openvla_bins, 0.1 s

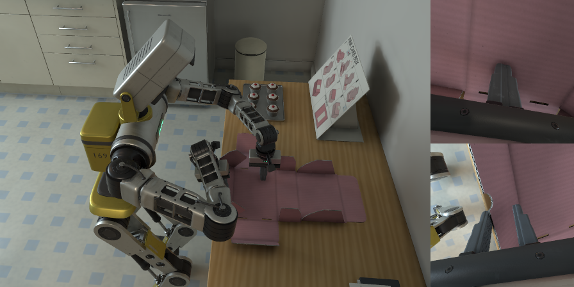R 19 151 1425, 29 61 74, 96 -16 -25, 30. L 180 124 1514, 2 73 68, -100 -4 8, 0. Base. Camera 1140, -1 -73 -68

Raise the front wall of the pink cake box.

136 126 126 136 119 135 59 128 128 128 128 128 128 0 128 128 128
